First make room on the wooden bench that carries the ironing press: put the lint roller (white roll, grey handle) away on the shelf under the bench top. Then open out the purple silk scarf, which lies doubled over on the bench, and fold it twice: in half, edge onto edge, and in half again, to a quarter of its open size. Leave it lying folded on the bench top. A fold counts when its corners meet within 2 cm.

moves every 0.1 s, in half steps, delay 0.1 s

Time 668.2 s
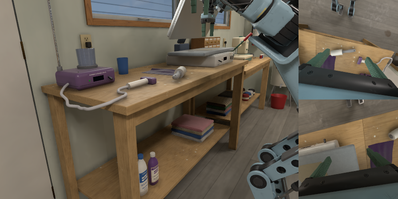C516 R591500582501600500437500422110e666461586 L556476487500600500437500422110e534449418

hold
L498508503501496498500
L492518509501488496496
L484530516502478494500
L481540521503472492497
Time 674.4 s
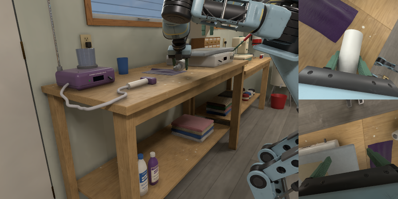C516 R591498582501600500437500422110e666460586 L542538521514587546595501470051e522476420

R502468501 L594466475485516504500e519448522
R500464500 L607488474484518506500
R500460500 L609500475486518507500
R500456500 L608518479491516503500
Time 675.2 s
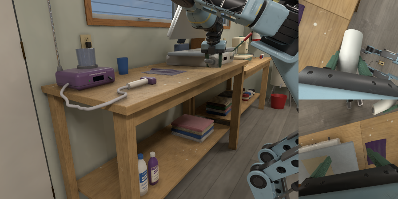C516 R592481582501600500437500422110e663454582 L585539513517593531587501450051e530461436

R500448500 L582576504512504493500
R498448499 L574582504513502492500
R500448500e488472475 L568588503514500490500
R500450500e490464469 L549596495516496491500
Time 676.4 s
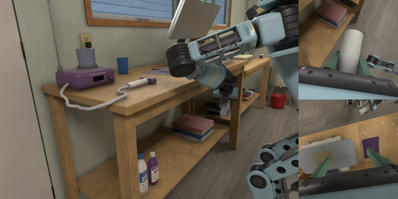C516 R591455582500600500437500422110e657437566 L596590505521580557593501464051e525520430

hold
L491514503504496498500e504526476
L481530507508490496500e510554449
L477538506512488493500e518566435
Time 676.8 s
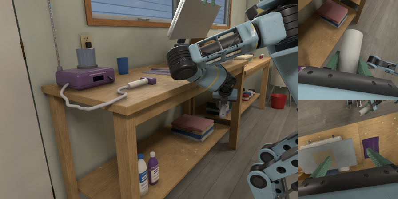C516 R591455582500600500437500422110e657436566 L594592506520579558594501466051e526522428

L477538506513490495500e529576425
L478538504512490496500e544586414
L478534504511490498500e552582419
L482526502508492498500e546560439
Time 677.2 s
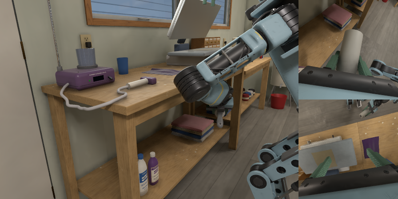C516 R591455582500600500437500422110e657437566 L589600507518573566597499474051e532539413

L490514500e526530469
hold
L502500501
hold
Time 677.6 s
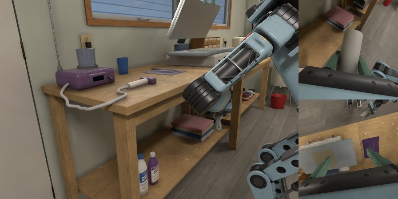C516 R591455582500600500437500422110e657436566 L587603507517571569597500477051e538546405

R500502500
R499510502e499510502 L500506500e512520489
R496522502e498522506 L502518501e523544480
R495536504498500499500e494534508 L503528499e527556477
R494548506497500498500e492542509 L501534498e526562479
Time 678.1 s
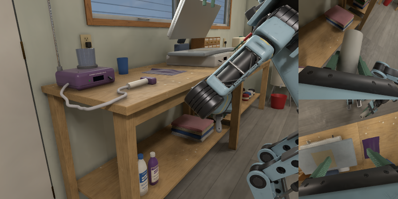C516 R591458583500600500437500422110e657439566 L587605507517571568597499477051e541551403

R490562508496500495500e488550511 L501542498501500498500e526566479
R489570509496500495500e488554514 L502550501e530568481
R489570509498500496500e490552515 L501550503e528564487
R490562508498500496500e489550512 L500544500e521558490
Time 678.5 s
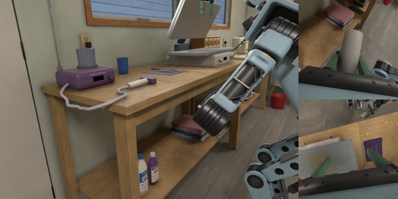C516 R589471584503600497437500422110e655449569 L587615507518571568597498477051e547565399

R490556508497500498500e487548508 L500540500e516552491
R490556508497500498500e487548508 L500540500e514552493
R492558509498500496500e489550509 L500542500e516554494
R490560508498500496500e488550511 L500542500e516554494
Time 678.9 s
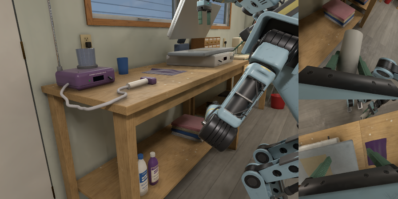C516 R586486586506600495437500422110e651463572 L587626507517571568597499477051e552580396

R490558508497500498500e486550510 L502540501e513552495
R490560508497500498500e486550510 L502542501e512552496
R489562509498500496500e485552512 L500544500e515554496
R489560509498500496500e483552510 L500540500e513552495
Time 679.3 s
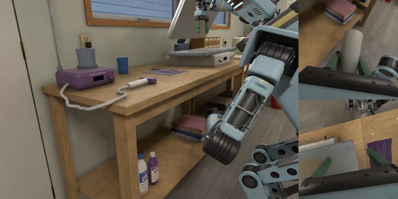C516 R584497588508599493437500422110e649471574 L587634507518571568597498477051e554589396

R489562509496500495500e483552510 L500540500e513552495
R489564509e485554512 L500542500e512552496
R489566509498500496500e484556513 L500542500e512554496
R489564509496500495500e484556513 L500540500e514556497
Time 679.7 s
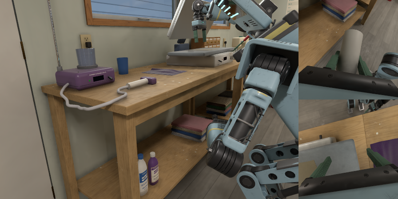C516 R582511590511599491437500422110e646483576 L587643507518571568597498477051e557600395

R488568511495500497500e482558512 L499540502e514554497
R486568510497500498500e484558513 L499540502e514554497
R488570511498500496500e484558513 L502542501e517556497
R485576512496500495500e483562515 L499540502e517556497
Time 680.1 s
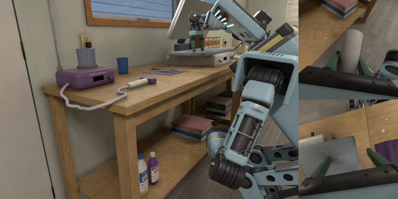C516 R580525592514598490437501422110e641496578 L587653507517571568597499477051e560615394

R480604515491500496500e488574525 L498542503500500500500e519556496
R496502509499500502500e504494501 L499498504e497492501
R497500508e505498503 Le491490503
Re509504508
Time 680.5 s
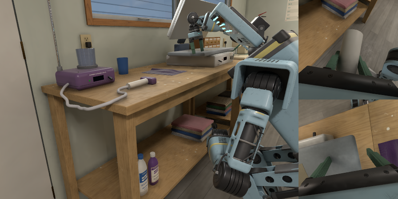C516 R579525593520598495436509423110e639497576 L587655507517571569597499477051e562617393

R501502498 L501500498498500499500
hold
hold
hold
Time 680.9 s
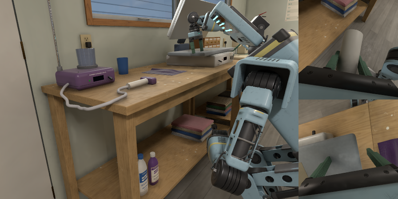C516 R579525593517598493437506423110e640497577 L587656507518571568597498477051e561616394

hold
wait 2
R452504485504500515500
R409498467509500530489
R401468457511498537500e469500479
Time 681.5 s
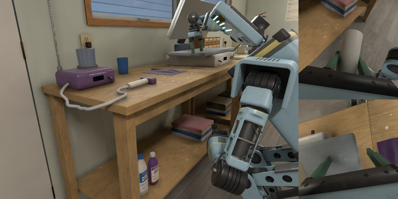C516 R576525592513599495436504423110e639497577 L588656507517571568597498477051e561616394

R422436459516498537475e480494479
R438442470519500532500e486492481
R438468477523500527483e488494485
R436494483522500525500e493498493
